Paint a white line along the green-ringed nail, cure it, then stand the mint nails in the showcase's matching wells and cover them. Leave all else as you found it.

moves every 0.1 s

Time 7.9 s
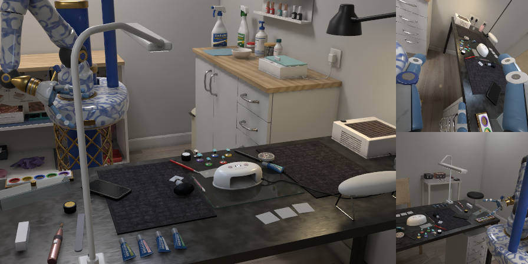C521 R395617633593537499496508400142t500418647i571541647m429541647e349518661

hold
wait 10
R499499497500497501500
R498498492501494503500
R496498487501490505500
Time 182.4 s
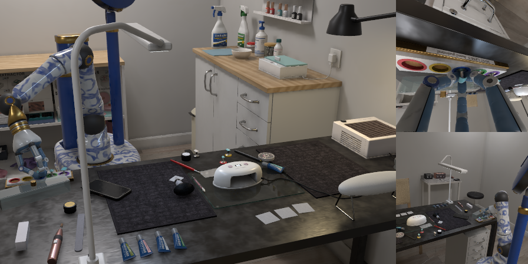C521 R373659579544580459590464525008t500489645i510506646m488507646e392581666

R500500499t500489502i508505501m495503501
Rt500490502i507504501
Rt500490503
Rt500490504i505502502
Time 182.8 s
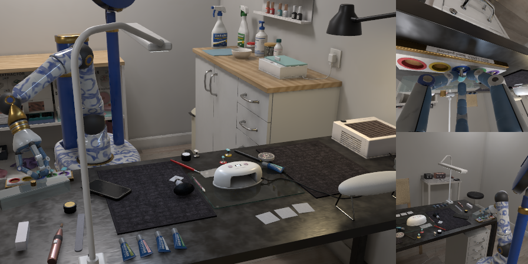C521 R373658579544580459590464525019t500484644i516510646m484510647e392581666

Rt500490504i505502502
Rt500489505
Rt500489505
Rt500488505i503500502
Rt500485504i504501501m498501499
R499500498t500484504i504501501m498501500
R499498497t500483505i505501501
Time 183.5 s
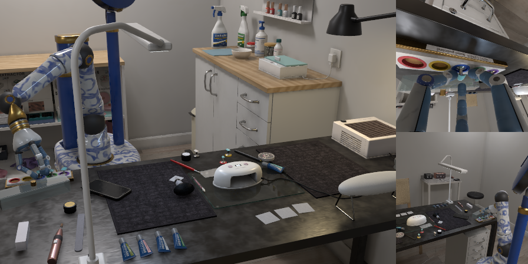C521 R373657579544580459590464525026t500480646i520511647m482510646e392581666

R499495496i502500500
R500492497t500489503i498499499
R500485499
R502478501t500505499i496498499m502499500
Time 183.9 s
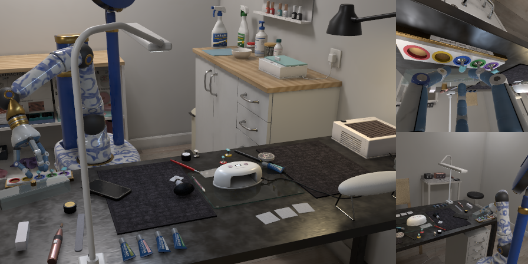C521 R373652578543580459590464525035t500467650i519511647m482511647e392581667

R513475506500501500500t500511496i496498498m504498498
R526478511500502500500t500513496i496498498m505497498
R538486517499503500500t500506498i500501500m501500500
R545495519500503500500t500504499i498499500m503498499
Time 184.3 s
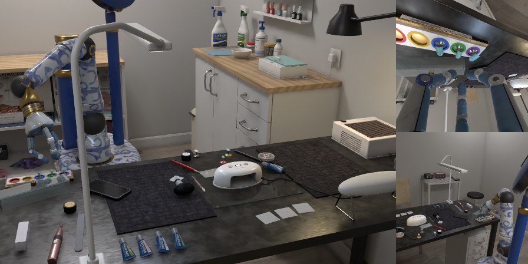C521 R385645584542580457591465522022t500479646i516509645m485509646e391576680

R549499520500503501500
R550500520500504501500t500499500i501501500m499500500
R550499520500504500500t500502499i498499499m501499499
R550500520500503500500t500500501i501501501m497502502
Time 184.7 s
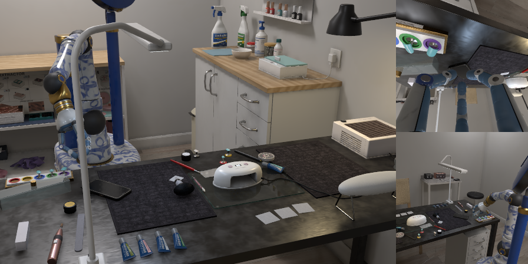C521 R407645591538580454592466517019t500480646i515509645m486508645e385573697

R550500520500503501500t500501500i499499500m501500500
R550500521501503501500t500501500i498499500m502499500
R550500520501503500500t500500501i501500501m498501501
R550500520500503500500t500500501
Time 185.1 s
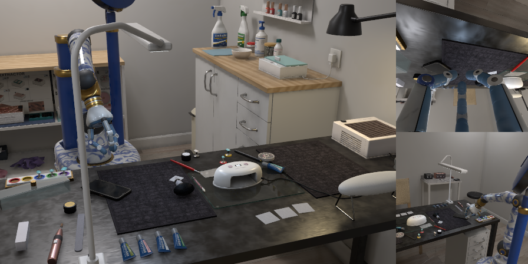C521 R428645600535581452594467512019t500481646i515509646m486508646e382574704

R550500520500504500500i502501501
R549500520500504500500
R549500520500503500500
R550500520500503500500
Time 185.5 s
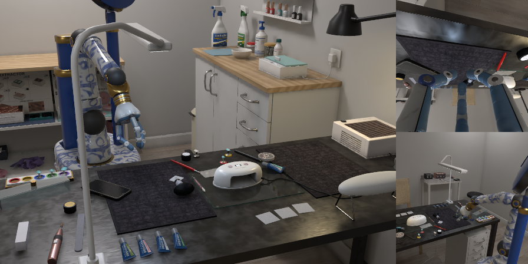C521 R450645608531581450594468508022t500481647i516509647m484509647e386573704

R550500520501504500500
R550500520501504500500
R550500520500503500500
R550501520500503500500
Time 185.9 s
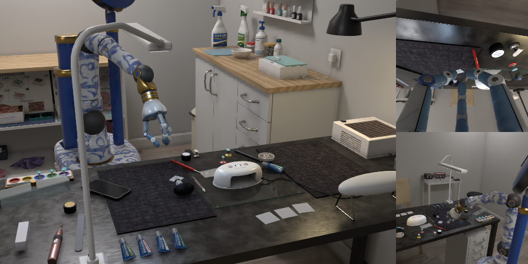C521 R471645616527581448595469502022t500481647i516509647m484509647e393573699

R549501520500503500500
R549501520500504500500
R549500520499504500500
R550500520499503500500
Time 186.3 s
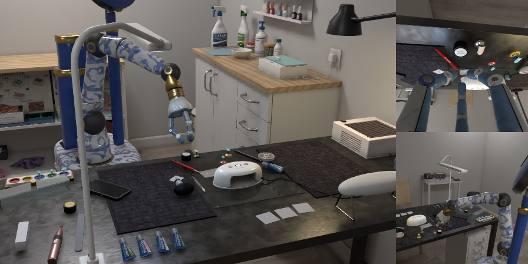C521 R493645624524581446595470497022t500481647i516509647m484509647e404575691

R549500520500503500500
R549501520500503500500
R549501519499503500500
R549502519499503500500
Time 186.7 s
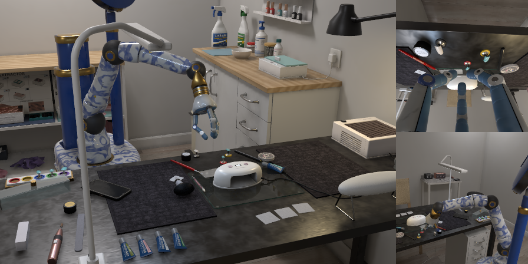C521 R514645632520581445595471492022t500481647i516509647m484509647e421581684

R543508516500503500500
R534515512499502500500
R520517506
R508514502500500499500
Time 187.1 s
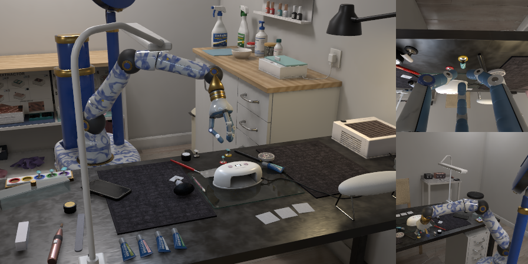C521 R527651636518581444595471489022t500481647i516509647m484509647e435589682

R501508499
hold
hold
hold
hold
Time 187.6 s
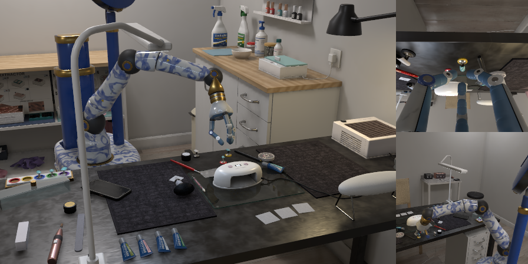C521 R527652636519581445595471489022t500481647i516509647m484509647e436590682

R501504497500498500500
R502509494500496500500
R503513491500496500500
R503515490500497500500
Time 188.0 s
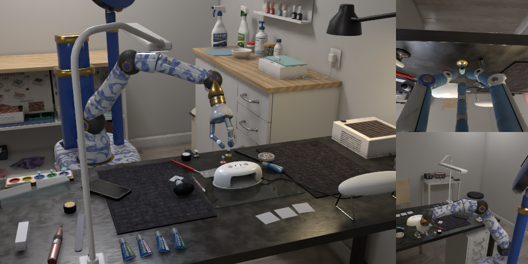C521 R528656634521581445595471493022t500481647i516509647m484509647e436590681

R503514491500498500500
R503511493
R502505496
hold
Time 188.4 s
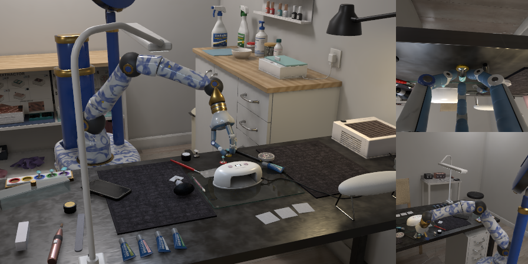C521 R529660631522581446596471495022t500481647i516509647m484509647e437592679

hold
Rt500504500i498499500m503498500
Rt500506500i496498500m505497500
hold
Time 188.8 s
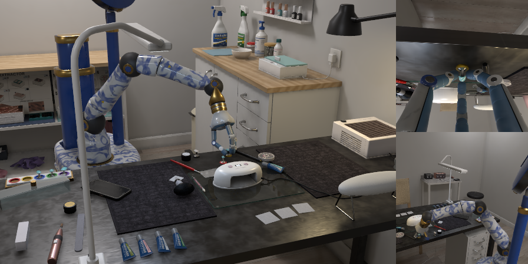C521 R529660631522581446596471495015t500485647i514508647m486508647e437592679

Rt500506500i495497500m505497500
Ri495497500m504498500
Rt500502499i498499499m502499499
Rt500504498i495497498m506497497
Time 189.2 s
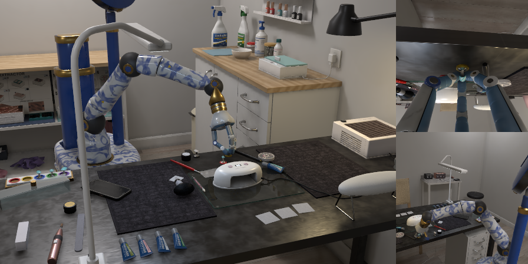C521 R529660631522581446596471495006t500489647i510506646m491505647e437592679

R499496500t500501500i498499500m501499500
R499491500i499500500m501500500
R500485500t500502499i498498498m502499499
R500482499i498499498
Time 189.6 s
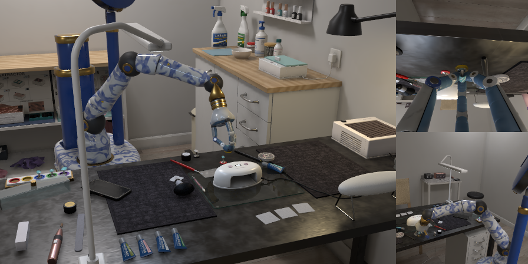C521 R529656631522581446596471495002t500491646i508505646m493504646e437591679

R500484499t500502499i498498499
R500488500t500502499i498499499m502499499
Ri497498499
R500498500m503498499
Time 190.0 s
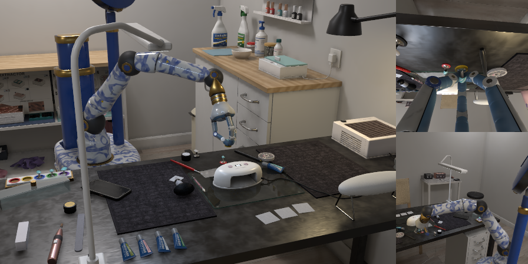C521 R529652631522581446595471495001t500492646i508504645m493504645e436591680

Rt500502499
hold
hold
R499493500i498499499m502499499
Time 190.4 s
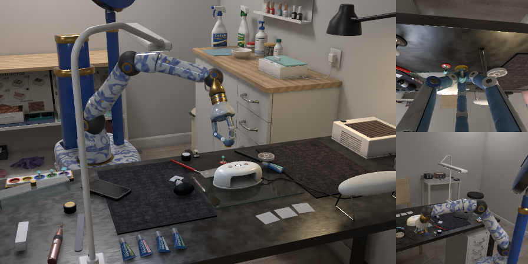C521 R529652631522581446596471495000t500492646i508504645m494504646e436591680

R495487498500499500500t500501500i499499500
R480487493i499500500m501500500
R465490488500498499500
R455493485500497499500m500500499
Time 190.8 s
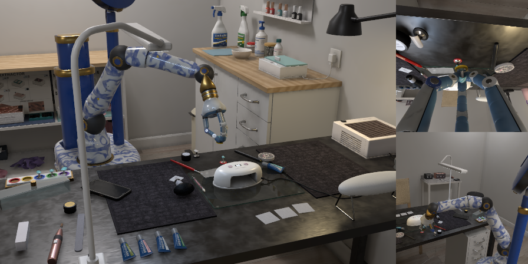C521 R518647627524581446595470498001t500491646i508505646m493504646e428585680

R450497483501497499500t500500499i499500500m500500499
R448499482501497500500
R447498481501497500500
R448498482501497500500t500501500i498499499m501499500
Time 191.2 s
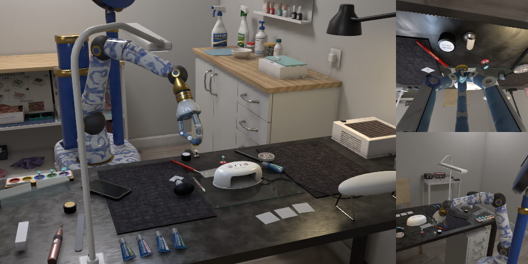C521 R496646620528581448595469502002t500491646i508505646m493504645e410577686

R448499482501497500500t500502499i497498498m502498499
R448499481501497500500m503498499
R448498481501497499500
R448498482500497500500t500503500
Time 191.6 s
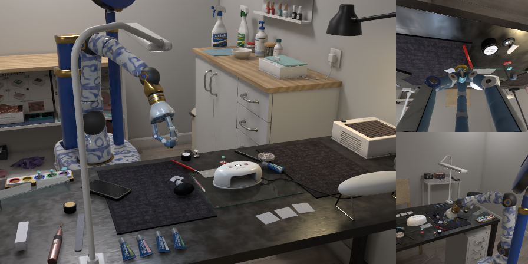C521 R473646612532581450594467507000t500491645i507504646m493504646e397574695

R447499481500497500500t500502500
R448499481501497500500t500503500
R448499482501497500500t500502499i498499499
R448499482500496500500t500501499i499500499m502499499
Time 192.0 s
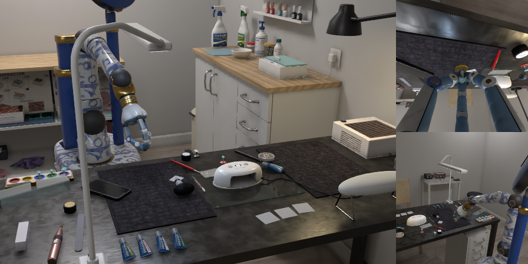C521 R451646605535581452594466511000t500492646i507504646m493504646e390573702

R448499482500496500500i499500500m501499500
R448499481500497500500t500499500m499500500
R448499481500497500500i499500500
R448500482500497500500
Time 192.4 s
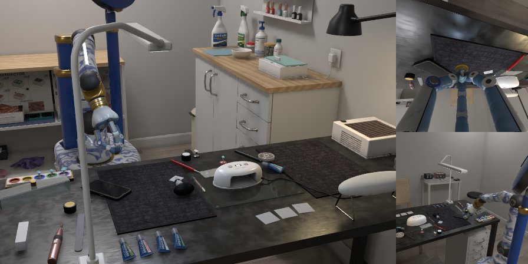C521 R428645598538580454592465516002t500491646i508505646m492504646e387573703

R448500482501496500500i500499500
R448499481501496500500i501500500
R448499481500497500500
R448500482500497500500
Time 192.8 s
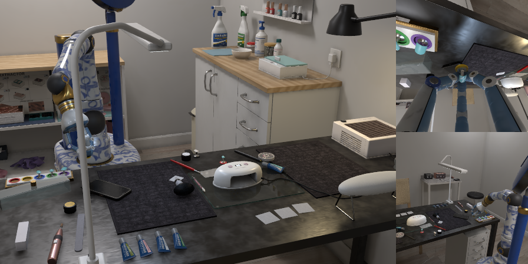C521 R406645590541580457591464521002t500491646i508505646m492504646e387573696

R448500482500497500500i499500500
R448500481500497500500t500501500m501500500
R448499481500497500500i498499499
R448500481500497499500
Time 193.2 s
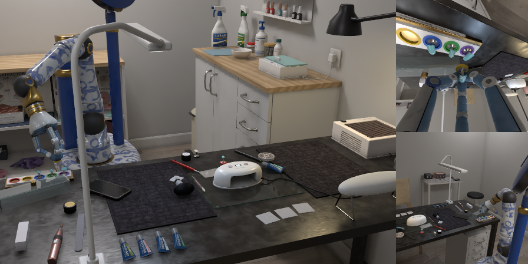C521 R383645583544580460590464525002t500491646i508505646m493504646e388575682

R449501482500497499500
R453504483500497500500t500501500m501499500
R460508486500498500500t500500499i499500500
R475512491t500501500i500500501
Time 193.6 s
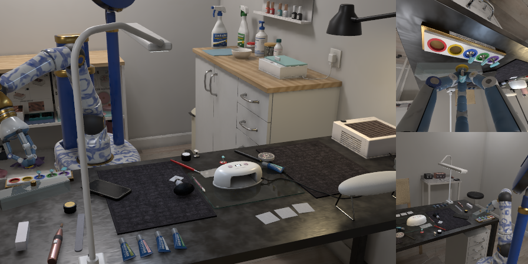C521 R364647577546580462588463528001t500491646i508505646m493504646e384581665

R490513497499500500500t500500499i501500500m500500499
R498509500
R500503500500500500500i500500499
hold
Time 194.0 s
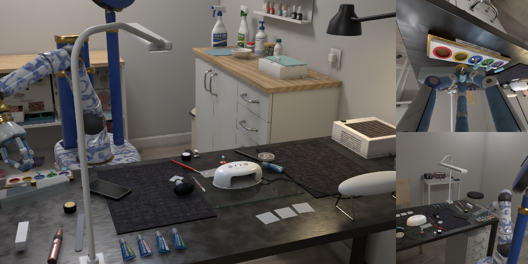C521 R363650576546580462588463529002t500491646i509505646m493504645e383583663

Rt500502500i497499499m502499500
Rt500502499i496498498m503498499
hold
Rt500503499m503498499
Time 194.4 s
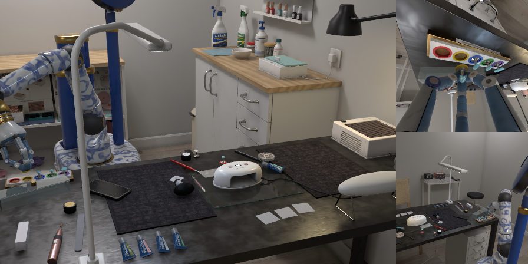C521 R363650576546580462588463529000t500491646i507504646m493504646e383583663

Rt500502500i498499499
Rt500503500
R500500500501500501500t500502499m502499499
R500501499502500503500t500501499i499499499
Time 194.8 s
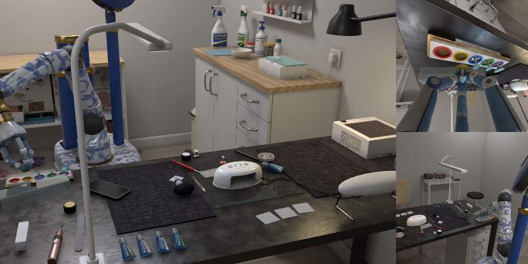C521 R363650576545581462589463528000t500492646i508504646m493504646e383583663

R501502499504501506500i499500500m501499500
R502504499506501507500t500501500
R502507499506501506500t500499500i499500500m499500500
R502509499504501504500e508503494
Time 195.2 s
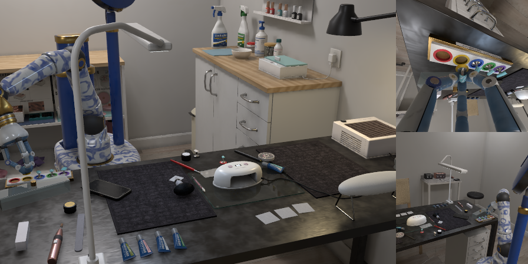C521 R363653576538587468592469524001t500491646i508505646m493504647e386583661

R501510500502500503500
R501510500
R500506500
R500502500
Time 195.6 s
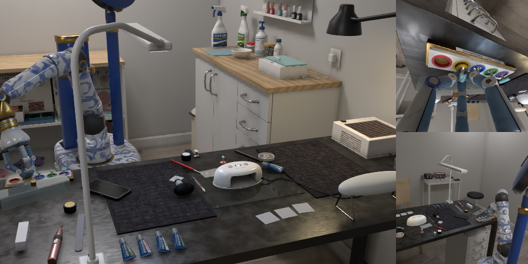C521 R364656576536588469592471524002t500490646i508505646m492504646e387584660

hold
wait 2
R499501501
R498503501
R498504501
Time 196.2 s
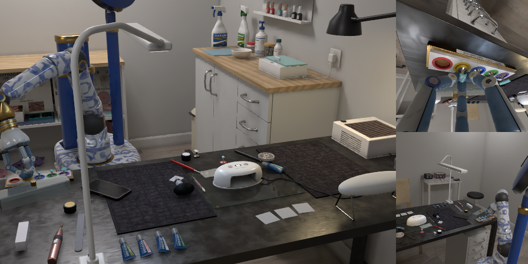C521 R363657576536588469592471524002t500490646i508505646m492504646e387584660

R499504501i500500499
Rt500498500i502501500m498501500
Rt500495500i505503500m495503500
Rt500492500i507504501m493505500
